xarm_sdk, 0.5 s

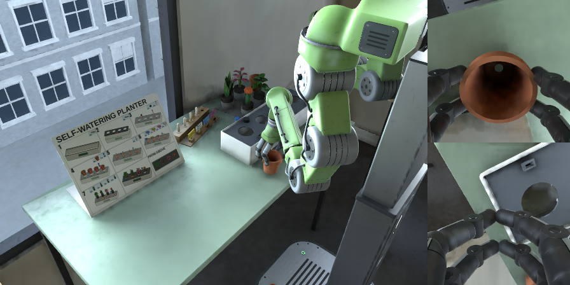R 430 -444 998, 0 0 -100, 40 92 0, 0, tips 19 -9 145, 18 4 146, -18 6 146, -18 -7 146. L 293 31 882, 0 0 -100, 26 97 0, 61, tips 19 38 146, 18 -39 146, -18 -39 146, -18 38 146. Base. Camera -247 932 1744, 54 -58 -61, -73 -68 0
right.set_servo_cartesian([430.5, -444.4, 998.4, 179.9, 0.0, 156.4])
right.set_gripper_position(0)
right.move_thumb(18.6, -8.8, 145.4)
right.move_index(18.4, 4.3, 145.9)
right.move_middle(-18.4, 6.4, 146.0)
right.move_ring(-18.4, -6.8, 145.6)
left.set_servo_cartesian([292.9, 30.8, 882.1, -179.8, 0.2, 165.1])
left.set_gripper_position(411)
left.move_thumb(19.1, 38.4, 146.3)
left.move_index(18.4, -38.5, 146.5)
left.move_middle(-18.4, -38.8, 146.4)
left.move_ring(-18.4, 37.6, 146.2)
base.move(0.0, 0.0, 0.0)

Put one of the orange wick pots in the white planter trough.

right.set_servo_cartesian([430.6, -444.4, 998.3, 180.0, 0.0, 156.4])
right.set_gripper_position(3)
right.move_thumb(18.7, -6.5, 144.6)
right.move_index(18.4, 0.9, 145.0)
right.move_middle(-18.4, 3.3, 143.9)
right.move_ring(-18.4, -3.5, 143.8)
left.set_servo_cartesian([329.3, 18.5, 968.8, -179.8, 0.1, 165.1])
left.set_gripper_position(310)
left.move_thumb(18.4, 8.7, 137.8)
left.move_index(18.4, 4.7, 130.9)
left.move_middle(-18.4, 5.2, 130.6)
left.move_ring(-18.4, -4.4, 131.6)
